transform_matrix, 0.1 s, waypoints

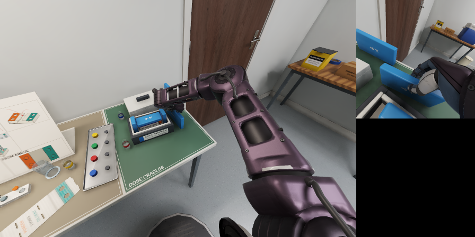R 630 -139 80, 35 9 -93, 26 -96 0, 15, tips 13 25 104, 20 52 106, 6 52 105, -8 33 54, -18 33 49. Base. Camera 129 -23 550, 66 -18 -73, -26 -96 0
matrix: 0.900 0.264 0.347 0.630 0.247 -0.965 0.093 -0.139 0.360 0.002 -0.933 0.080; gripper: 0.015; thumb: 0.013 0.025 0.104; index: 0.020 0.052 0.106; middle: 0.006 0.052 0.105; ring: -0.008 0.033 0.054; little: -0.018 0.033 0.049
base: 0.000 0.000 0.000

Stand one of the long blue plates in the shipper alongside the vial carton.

matrix: 0.899 0.275 0.340 0.629 0.257 -0.961 0.097 -0.137 0.354 0.000 -0.935 0.134; gripper: 0.000; thumb: 0.016 0.052 0.094; index: 0.017 0.036 0.100; middle: 0.005 0.040 0.100; ring: -0.008 0.033 0.050; little: -0.017 0.033 0.046
